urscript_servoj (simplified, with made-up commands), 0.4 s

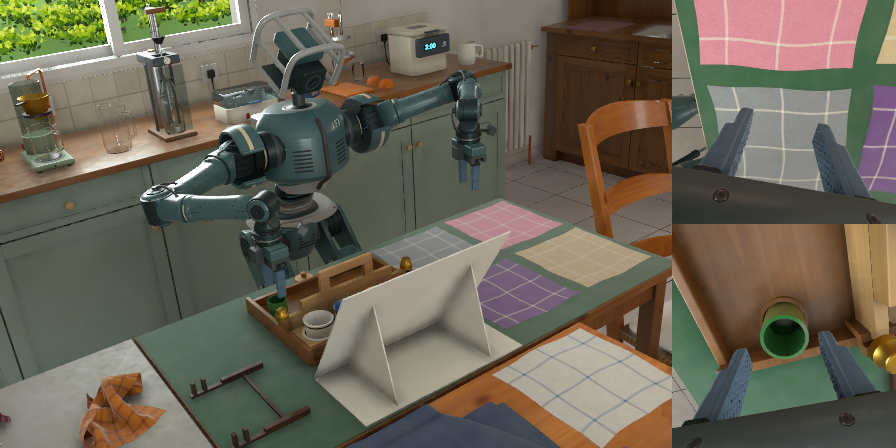R joints 80 67 -76 103 -93 95 -52, 442 -350 101, 0 0 -100, 100 -5 0, 59. L joints 122 62 -113 109 -74 91 -59, 418 299 179, -1 0 -100, 97 -23 -1, 54. Torso joints 305. Base. Camera 1778 -971 901, -78 47 -41, 55 83 -9
right: servoj([1.4026, 1.1728, -1.3342, 1.8022, -1.6171, 1.6653, -0.9033])
right: rq_move(117)
left: servoj([2.1226, 1.0815, -1.9680, 1.9033, -1.2998, 1.5920, -1.0304])
left: rq_move(130)
set_torso([0.305])
set_base([0.000, 0.000, 0.0000])

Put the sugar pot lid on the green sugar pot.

right: servoj([1.4056, 1.1741, -1.3309, 1.8145, -1.6133, 1.6721, -0.8920])
set_base([0.000, 0.000, -0.0001])
